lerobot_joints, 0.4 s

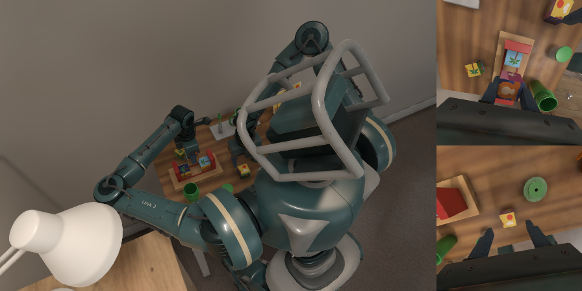R joints 127 5 -132 121 -66 43 103, 317 -28 95, -1 0 -100, -21 -98 0, 68. L joints 83 38 -83 108 86 -94 -31, 428 132 125, 0 -1 -100, -99 17 0, 39. Torso joints 344. Base. Camera -166 327 969, 54 -28 -79, -53 -85 -6
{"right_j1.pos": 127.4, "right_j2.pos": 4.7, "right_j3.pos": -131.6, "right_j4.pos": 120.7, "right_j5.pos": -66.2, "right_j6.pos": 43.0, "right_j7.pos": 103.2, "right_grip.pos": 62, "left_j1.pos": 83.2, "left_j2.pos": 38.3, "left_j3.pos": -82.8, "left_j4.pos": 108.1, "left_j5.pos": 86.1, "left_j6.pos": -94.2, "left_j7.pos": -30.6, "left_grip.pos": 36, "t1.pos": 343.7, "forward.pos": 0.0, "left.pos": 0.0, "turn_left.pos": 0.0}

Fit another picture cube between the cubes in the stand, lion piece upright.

{"right_j1.pos": 127.4, "right_j2.pos": 4.6, "right_j3.pos": -131.6, "right_j4.pos": 120.7, "right_j5.pos": -66.2, "right_j6.pos": 43.1, "right_j7.pos": 103.2, "right_grip.pos": 62, "left_j1.pos": 79.8, "left_j2.pos": 38.3, "left_j3.pos": -84.7, "left_j4.pos": 107.8, "left_j5.pos": 82.3, "left_j6.pos": -91.2, "left_j7.pos": -31.3, "left_grip.pos": 30, "t1.pos": 343.7, "forward.pos": 0.0, "left.pos": 0.1, "turn_left.pos": 0.0}
